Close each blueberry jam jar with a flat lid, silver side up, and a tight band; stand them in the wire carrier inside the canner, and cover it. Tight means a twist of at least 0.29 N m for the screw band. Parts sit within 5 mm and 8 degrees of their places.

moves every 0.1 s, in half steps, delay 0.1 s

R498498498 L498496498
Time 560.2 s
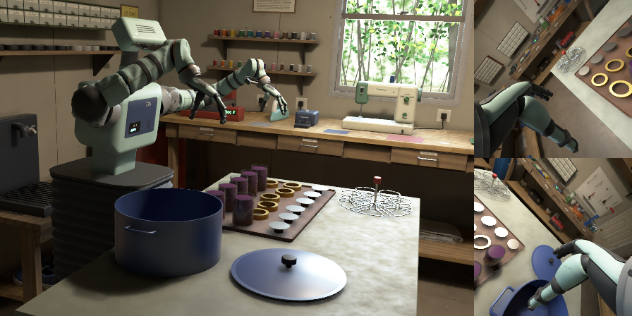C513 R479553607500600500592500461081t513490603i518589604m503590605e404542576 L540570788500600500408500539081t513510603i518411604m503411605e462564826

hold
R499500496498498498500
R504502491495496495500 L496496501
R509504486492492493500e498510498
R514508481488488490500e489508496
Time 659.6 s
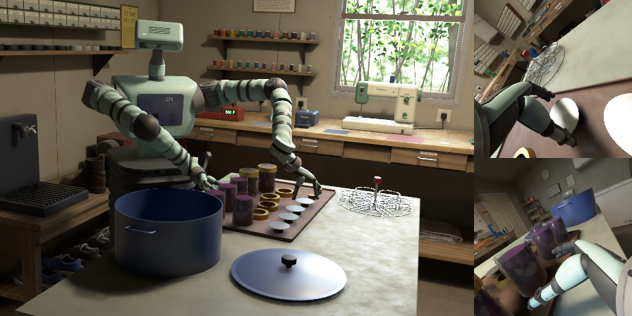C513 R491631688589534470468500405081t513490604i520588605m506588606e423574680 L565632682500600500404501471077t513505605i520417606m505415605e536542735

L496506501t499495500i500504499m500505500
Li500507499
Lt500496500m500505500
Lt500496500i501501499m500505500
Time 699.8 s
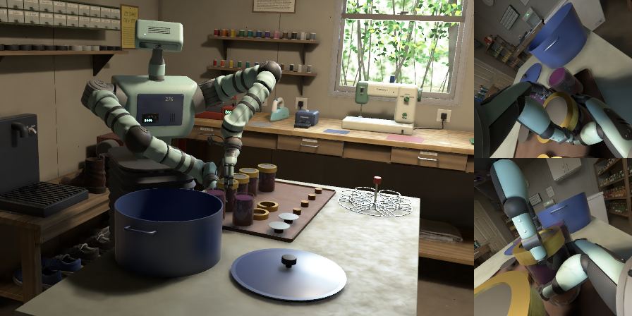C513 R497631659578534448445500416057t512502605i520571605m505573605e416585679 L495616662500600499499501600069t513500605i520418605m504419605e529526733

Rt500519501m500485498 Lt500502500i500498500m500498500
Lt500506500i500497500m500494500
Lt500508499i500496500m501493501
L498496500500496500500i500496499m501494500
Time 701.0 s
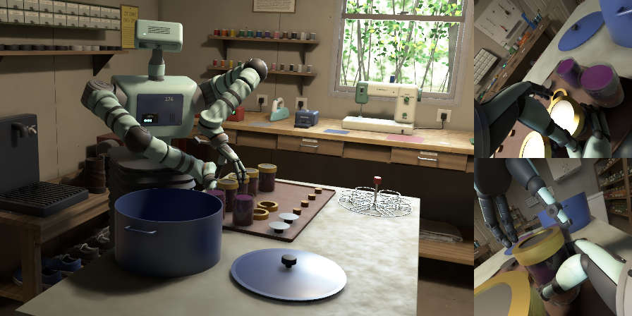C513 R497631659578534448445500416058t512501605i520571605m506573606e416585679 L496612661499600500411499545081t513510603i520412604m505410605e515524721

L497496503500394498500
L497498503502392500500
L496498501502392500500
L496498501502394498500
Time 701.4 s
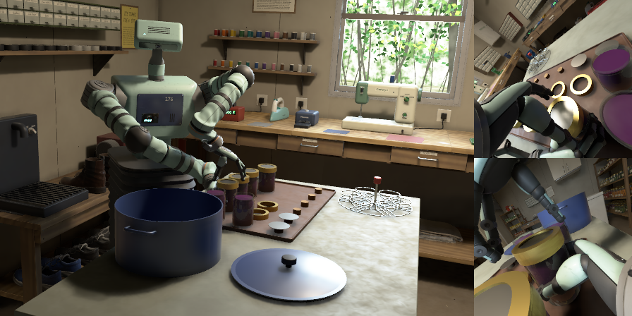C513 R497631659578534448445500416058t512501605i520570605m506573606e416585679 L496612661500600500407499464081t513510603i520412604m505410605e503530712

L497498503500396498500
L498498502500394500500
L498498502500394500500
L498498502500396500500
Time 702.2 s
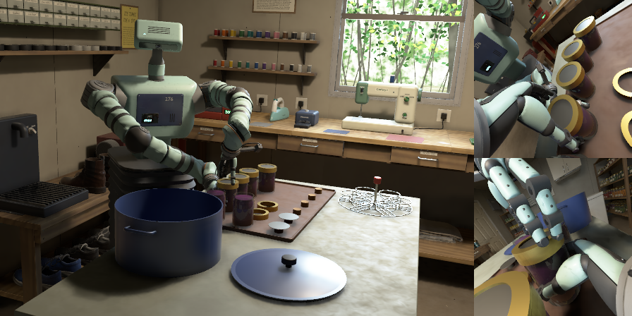C513 R497631659578535448445500416058t512501605i520570605m506573606e416585679 L495612660500600501543500410081t513510603i520412604m505410605e501550707

L499496504498412500500
L498494502498434500500
L497496503498464500500
L497496503498488500500
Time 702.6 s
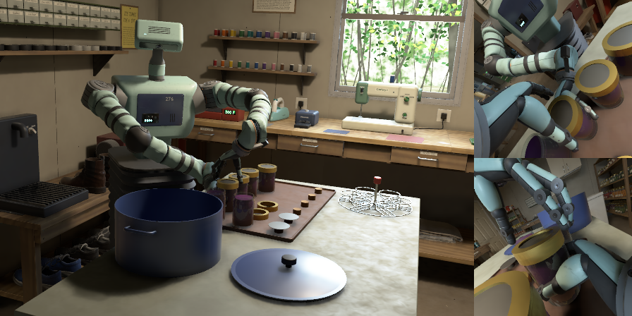C513 R497631659578534448445500416058t512501605i520570605m505573606e416585679 L496612661500600501587500450081t513510603i520412604m505410605e518551716

hold
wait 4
L497498503
hold
L498498502
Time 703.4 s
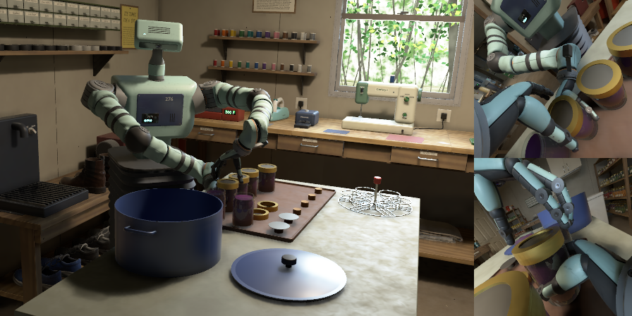C513 R497631659578534448445500416058t512501605i520570605m505573606e416585679 L495612661500600500588500452081t513510603i520412604m505410605e520551717

hold
hold
L497506503t499497501i500506501m500504500
L497514505t499495501i500508501m500506500
L497514505i500507501m500506501
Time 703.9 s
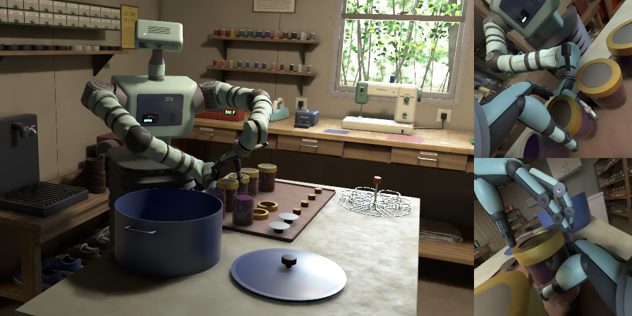C513 R497631659578534448445500416058t512501605i520570605m505573606e416585679 L495613661500600501588500452081t513509604i520415605m505412605e520552717

L498510502t500494500i500506500m500506500
L498504500t500495500i500505500m500506500
Lt500495500i500499500m500505500
Li500499500m500505500
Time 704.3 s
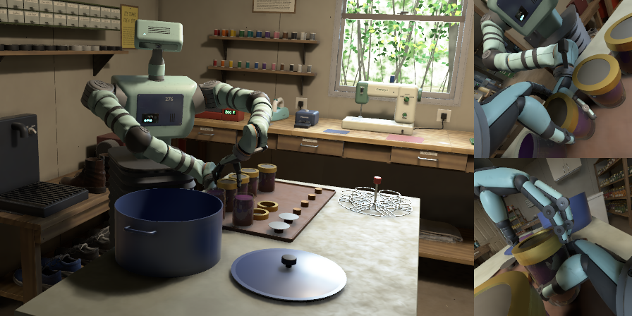C513 R497631659578534448445500416058t513501605i520570605m505573606e416585679 L495616661500600501588500452070t513502604i520420605m505420605e519554717

L498498502t500494501i500505501m500503501
Lt500484501i500511501m500508500
L497498503500504500500t501473499i499515500m500514499
L497498503500528500500t501471498i499516500m500515498
L498498502500556500500t501470498
L497498503500580498500t501471498
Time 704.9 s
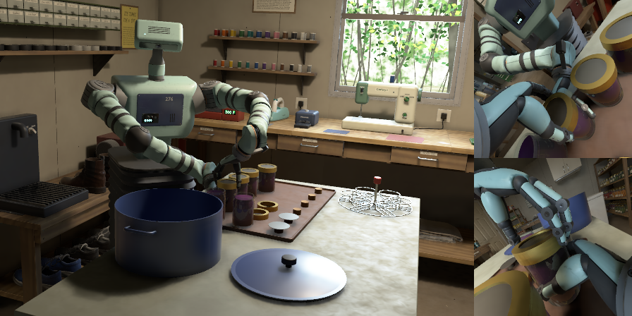C513 R498631659578534448445499416058t513501605i520571605m505573606e416585679 L496616661500600500583501444066t513500605i520422605m505421605e517554715

L495498503500598498500m500515499
L497498503500606498500
L497498503500608498500
L497498503500608498500
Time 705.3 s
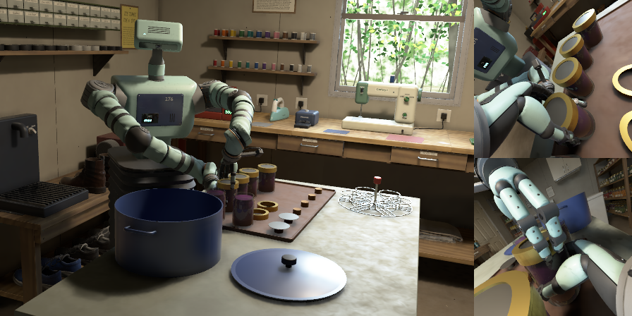C513 R497631659578534448445500416058t513501605i520570605m505573606e416585679 L496616661500600500527500404066t513499605i520422605m505421605e500552707

L497498503500608500500
L499498504500608500500
L499498504500608498500
L498498502500606498500
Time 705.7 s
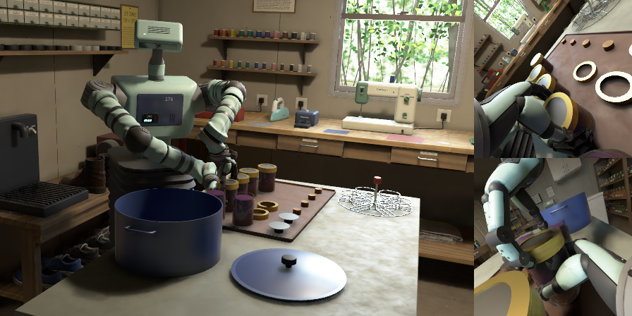C513 R497631659578534448445499416058t513501605i520570605m505573606e416585679 L496616661500600500447500415066t513500605i520422605m505421605e497543706

L498498502500606500500
L498498502500606500500e538462524
L498498502500606500500
L498498502500606502500
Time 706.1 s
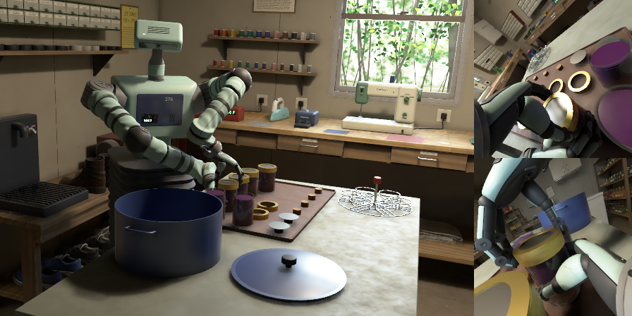C513 R497631659578534448445499416058t513501605i520570605m505573606e416585679 L495616661501600500402501482066t514500605i520422605m505422605e502532711

L498498502500606502500
L498498502498606500500
L498498502498608502500
L500498502500608502500
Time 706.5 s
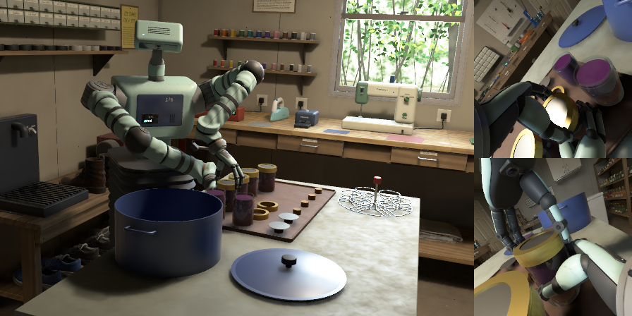C513 R497631659578534448445499416058t513501605i520570605m505573606e416586679 L495616661501600500420501560066t514500605i520422605m505422605e514526719

L500498502500604502500
L498498502500588502500
L498496502498566502500
Rt500520501 L498496502498538502500t495471497i499516500
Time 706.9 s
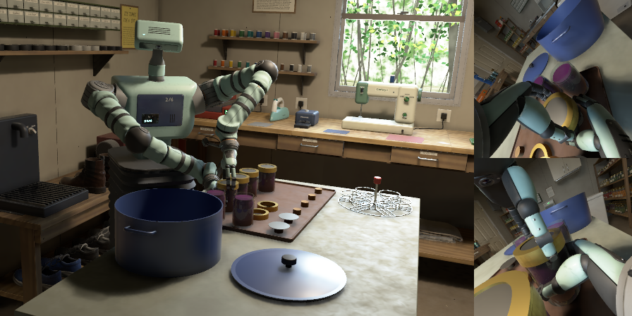C513 R497631659578534448445499417058t513501605i520571605m505573606e416586679 L495617661500600500484500599065t517499605i520421605m504422605e526526730

Lt490472497m503513498
L497498503500504500500
Lt486472497i501517500
Rt499515501i499490500m500489498 Lt495479500i501513501m502510500
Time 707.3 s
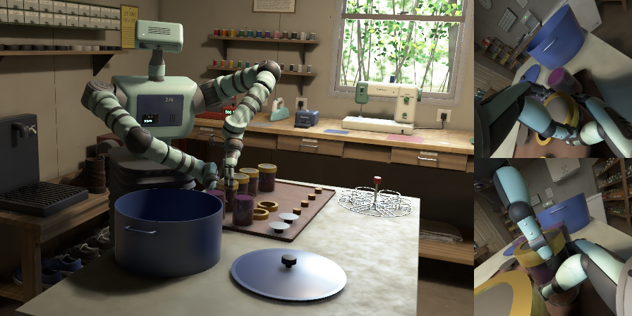C513 R497631659578534447444499417059t513501606i520571605m505573606e416586679 L496617661500600500499500600065t521499605i518421605m503422605e528526732

Rt500505501i500496500m500496500 Lt496493500i500504500m501504500
Rt500499500i500501500m500501500 Lt501500500i500499500m499500500
Rt500499500i500501500m500501500 Lt500501500i500499500m500499500
Rt500499500i500501500m500501500 L496496501t500502500i500498500m500498500
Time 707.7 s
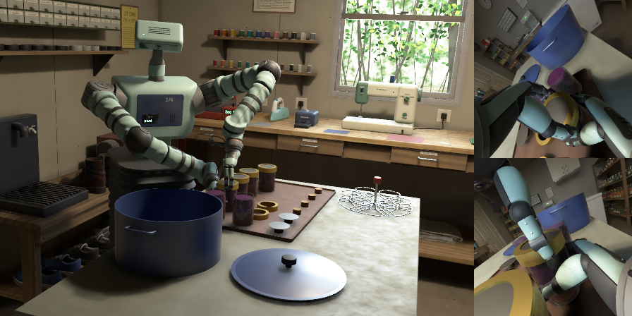C513 R497631659578535448444499417063t513498605i520573605m505575606e416586679 L496617661500600500499500600068t522500604i518419605m503421605e528526732

Rt500499500i500501500m500502500 Lt499502500i500498500m500498500
Rt500496499i500506500m500507500 Lt498506500i500495500m501495500
Rt500494499i500516499m500514500 Lt495508499i501494500m501492500
Rt500493498i500514499m500511499 Lt494506499m502493500
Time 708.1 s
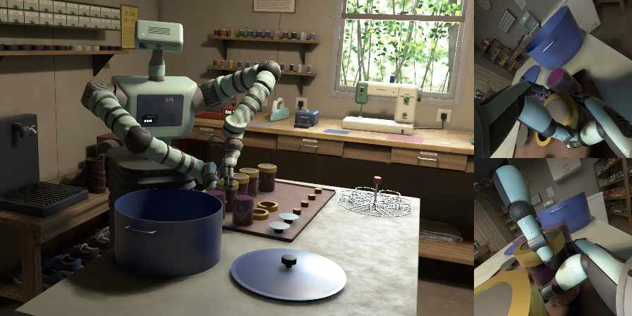C513 R497631659578534448445500417071t513495605i520577605m505579606e416586679 L495616661500600500500500600077t520505605i518415605m503417605e528526732

Ri500507499 Lt494503499
Li501500500
Lm501500500
Rt500501500 Lt499501500
Rt500501500
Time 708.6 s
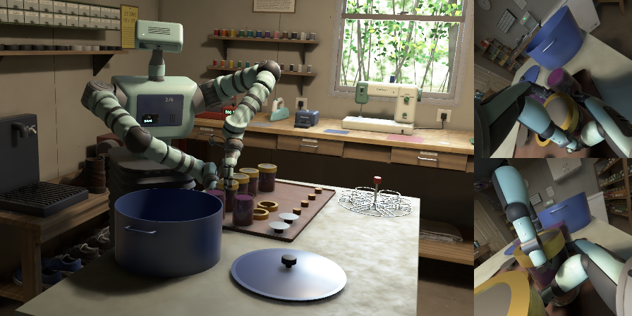C513 R497631659578534448445500416081t513489603i520588604m505588605e416585678 L495616661500600500500500600081t513510603i520413605m505411605e528526732

Lt499500500
Rt500501500
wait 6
R495496503 L497494503
R482496510 L497478503
R467498519e484506491 L500460498500498500500t500498501i500502500m500503500
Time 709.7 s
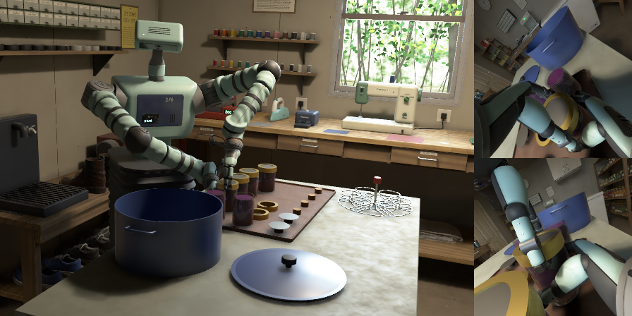C513 R497631660578535449445500416081t513491603i520588604m505588605e416586678 L495616661500600500500500600081t513509604i520413605m505411605e528526732

R454498531 L506446480500484500500
R447496536 L514442460500468500500
R448498534 L521466438500452500500
R459498526500502498500 L530494422500440498500
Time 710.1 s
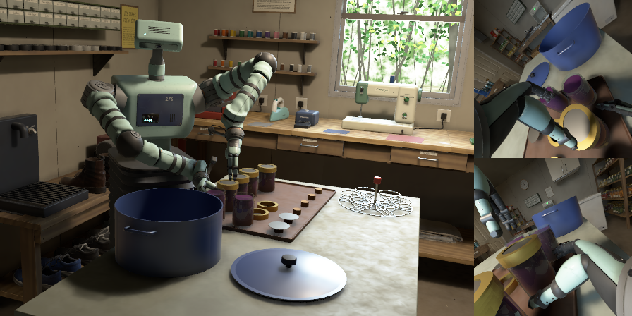C513 R487631667579535449445500416081t513491603i520588604m505588605e409589675 L498605655499600500483500598079t513508604i520418606m505414605e524519732

R476498513 L533512417500436498500
L531516419500438498500
L526514433500448498500
L520512451498460498500
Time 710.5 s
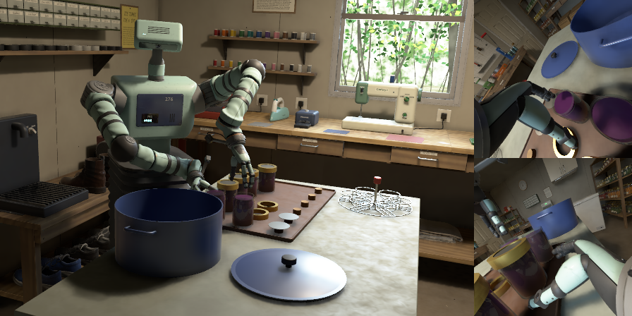C513 R483631669578534448445500417081t513491603i520588604m505588605e405593675 L506608637499600501440499580079t513507604i520418607m505414605e513525719

R497496505 L514508468498472498500
L506502482498484498500
L503500493498492498500
hold
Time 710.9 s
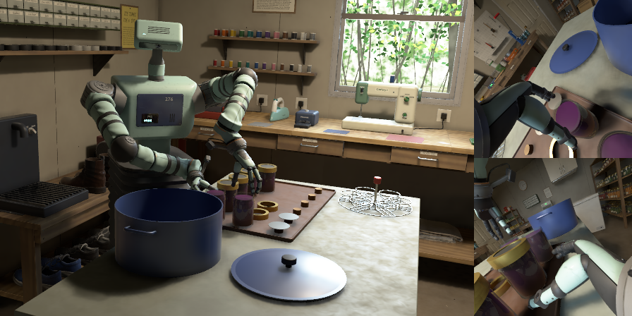C513 R482631669578534448445500417081t513491603i520588604m505588605e405593675 L509610630499600500426499568079t513507604i520418607m505414605e506533712

hold
hold
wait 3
R500498502
hold
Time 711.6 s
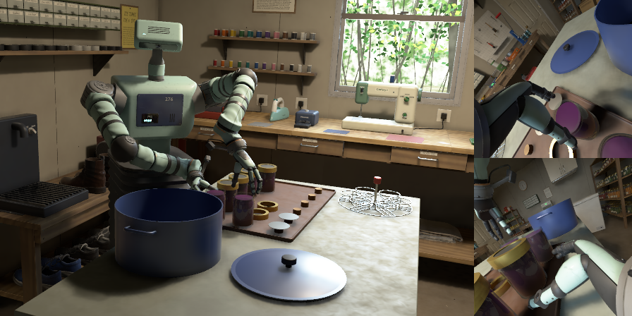C513 R482631669578534448445500417081t513491603i520588604m505588605e405593675 L509610630500600500426500567079t513507604i520418607m505414605e506533712

hold
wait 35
L497500503
L496514501
L496530501
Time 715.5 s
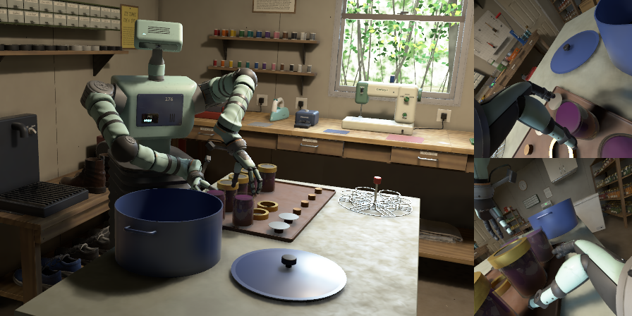C513 R483631669578534448445500417081t513491603i520588604m505588605e405593675 L509610630500600500426500567079t513507604i520418607m505414605e506533712

L498532502
L498524502t500498500i500497499m500503500
L497512503t500496500i500499499m500505500
Li500499499m500505500
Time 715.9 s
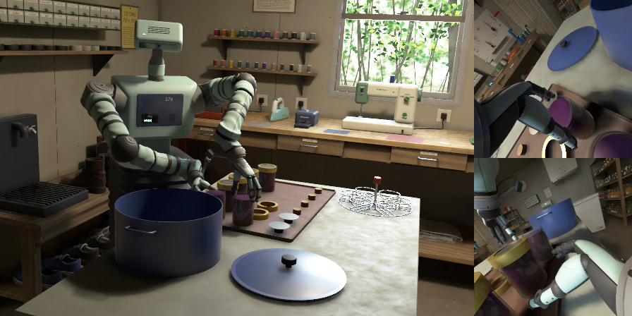C513 R483631669578534448445500417081t513491603i520588604m505588605e405593675 L508617630500600500426500567078t513507604i520418607m505415605e505537711

Lt500496500i500494499m500505500
Lt499497499m500505500
Lt499496500m500505500
Lt500495500m500505500
